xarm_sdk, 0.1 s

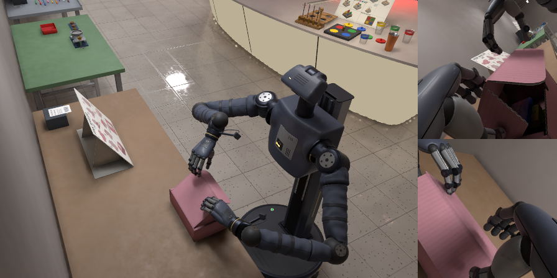R 493 -63 987, 18 11 -98, 86 47 21, 58, tips 15 10 125, 21 83 126, 4 83 125, -12 84 122, -27 86 109. L 535 103 927, 19 -68 -71, -19 68 -71, 58, tips 15 -10 124, 20 -84 125, 4 -82 126, -13 -77 122, -27 -80 110. Base. Camera 987 879 2045, -37 -67 -64, -89 46 3
right.set_servo_cartesian([493.3, -62.7, 986.9, 167.8, -0.4, 118.7])
right.set_gripper_position(515)
right.move_thumb(14.8, 10.2, 124.7)
right.move_index(20.8, 83.3, 125.6)
right.move_middle(3.9, 83.4, 125.3)
right.move_ring(-12.2, 83.5, 121.6)
right.move_little(-27.4, 85.8, 109.4)
left.set_servo_cartesian([534.8, 102.7, 927.2, -135.0, 0.0, -164.0])
left.set_gripper_position(513)
left.move_thumb(14.9, -10.3, 124.4)
left.move_index(20.5, -84.3, 125.1)
left.move_middle(3.6, -82.0, 125.6)
left.move_ring(-12.6, -77.4, 121.7)
left.move_little(-27.0, -79.6, 109.5)
base.move(0.0, 0.0, 0.0)

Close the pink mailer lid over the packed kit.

right.set_servo_cartesian([495.1, -33.2, 978.6, 170.7, -0.2, 114.2])
right.set_gripper_position(516)
right.move_thumb(14.9, 9.9, 124.8)
right.move_index(20.8, 83.5, 125.6)
right.move_middle(3.8, 84.0, 125.2)
right.move_ring(-12.1, 83.7, 121.6)
right.move_little(-27.2, 86.2, 109.6)
left.set_servo_cartesian([534.9, 102.3, 926.5, -135.1, 0.0, -164.1])
left.set_gripper_position(500)
left.move_thumb(15.7, -10.4, 124.5)
left.move_index(21.1, -82.2, 125.2)
left.move_middle(3.6, -82.2, 125.6)
left.move_ring(-12.6, -77.2, 121.6)
left.move_little(-27.1, -80.0, 109.5)
base.move(0.1, 0.0, 0.0)
